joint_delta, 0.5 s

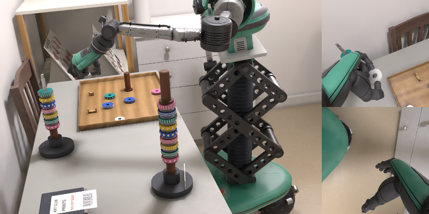R joints 37 68 -121 99 -158 35 -73, 7 -357 518, -69 16 -70, 60 -42 -68, 96, tips 15 -12 123, 21 106 124, 4 106 125, -13 107 122, -28 104 102. L joints 65 79 -52 90 87 -54 28, 571 420 982, 8 -35 -93, -98 -21 0, 19, tips 17 -22 107, 17 -68 107, 6 -44 67, -10 -41 59, -22 -40 54. Torso joints 240. Base. Camera 242 1763 1460, 5 -91 -41, -100 -2 -7

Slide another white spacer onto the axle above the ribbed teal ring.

Rt500500500i500500500r500500500 L537484505517309427787498t500500500i500503499m500500500r500499500l500500500 B500500500
